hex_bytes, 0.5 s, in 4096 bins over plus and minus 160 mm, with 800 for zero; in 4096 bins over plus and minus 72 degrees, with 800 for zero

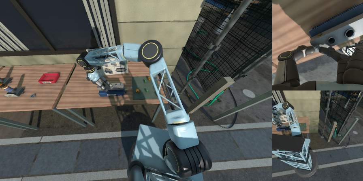R -353 670 535, 0 100 -1, 90 -1 -43, 11, tips 0 -21 158, 30 125 157, 0 14 161, -30 121 160. Base. Camera 1627, 0 82 57, 100 0 0

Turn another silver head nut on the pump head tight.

7EA7FC8017FD805D42FFF80084B7E580078C85A8007CA7CB800766887800800800
